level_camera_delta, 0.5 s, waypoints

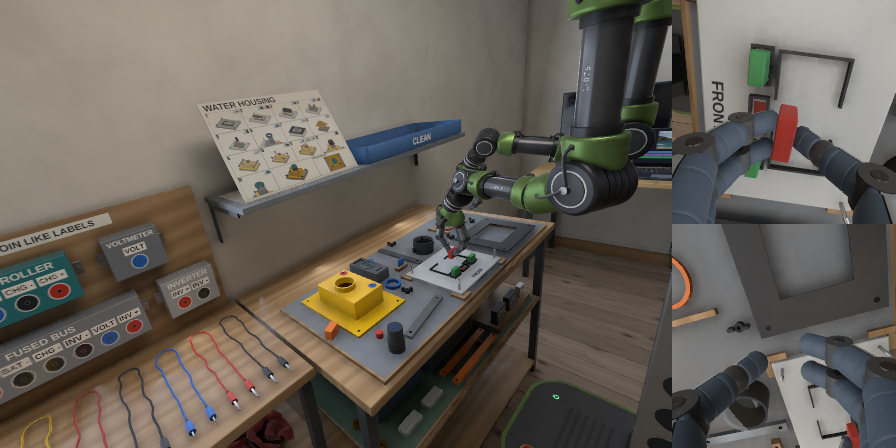R 433 413 1125, 0 100 0, 52 0 -85, 23, tips 0 -21 145, 12 20 147, -12 20 146. L 308 493 934, 4 100 -5, -68 7 73, 9, tips 0 13 145, 12 -12 147, -12 -14 146. Base. Camera 586, -5 35 94, 99 16 0

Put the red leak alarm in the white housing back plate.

R500500500500500500501t500501500i500499500m500500500 L529523484500502499491t500487495i500512495m500510496 B500500500
